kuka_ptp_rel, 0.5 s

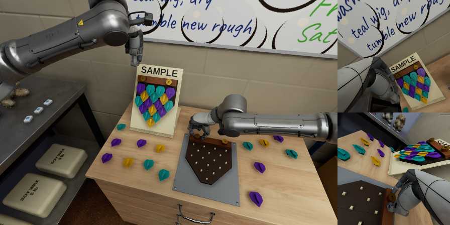R joints 65 51 -85 109 62 -36 16, 612 -76 43, 1 -2 -100, 43 90 -1, 15, tips 15 28 134, 17 72 135, 7 48 71, -11 45 63. L joints 74 55 -48 119 61 -97 71, 654 162 362, 0 0 -100, -100 0 0, 5, tips 17 -35 122, 19 -66 124, 7 -47 80, -11 -44 71. Torso joints 729. Base. Camera 138 7 632, 72 7 -69, 9 -100 0

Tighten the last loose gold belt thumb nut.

R: PTP_REL {A1 3.01, A2 -7.90, A3 8.93, A4 -18.76, A5 46.70, A6 -22.79, A7 -74.89}
R: GRIP(16.5)
R: SET_index({index_x 0.0, index_y 1.1, index_z 0.0})
R: SET_middle({middle_x 0.0, middle_y -0.1, middle_z 1.4})
R: SET_ring({ring_x 0.0, ring_y -0.9, ring_z 3.9})
L: PTP_REL {A1 0.07, A2 0.04, A3 0.07, A4 0.02, A5 0.11, A6 -0.06, A7 -0.01}
L: GRIP(4.7)
SET_torso({t1 -0.9})
